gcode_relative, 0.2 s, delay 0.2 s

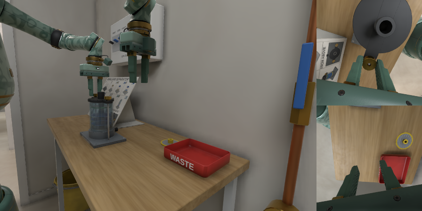R 442 -237 248, 0 0 -100, 95 30 0, 42. L 413 73 184, -1 -1 -100, -99 -10 1, 26. Base. Camera 177 -655 240, 63 77 -14, 78 -63 3

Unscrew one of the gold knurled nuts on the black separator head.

T2 G91 G1 X0.0 Y0.0 Z0.0 A0.4 B0.3 C24.9 S0.0
